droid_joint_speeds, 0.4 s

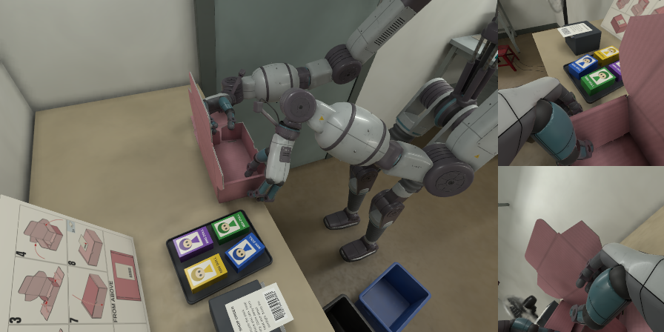R joints 31 12 -3 64 111 -60 -20, 743 -100 893, -6 100 -4, 98 7 20, 34, tips 22 31 153, 30 85 155, 6 85 154. L joints 30 6 -26 97 -17 -100 119, 701 103 840, 43 -25 -87, -5 -96 26, 40, tips 23 -28 153, 30 -87 154, 6 -89 154. Torso joints 551. Base. Camera 892 565 1474, -24 -62 -75, -96 28 7

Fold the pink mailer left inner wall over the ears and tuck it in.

[0.00, 0.00, 0.00, 0.00, 0.00, 0.00, 0.00, 0.65, -0.002, -0.002, -0.001, 0.000, 0.000, 0.000, 0.000, 0.000, 0.000, 0.12, -0.08, -0.21, -0.27, -0.43, -0.21, 0.13, 0.79, 0.000, -0.016, -0.004, 0.000, 0.014, -0.002, 0.000, 0.011, -0.003, 0.000, 0.000, 0.000, 0.000]
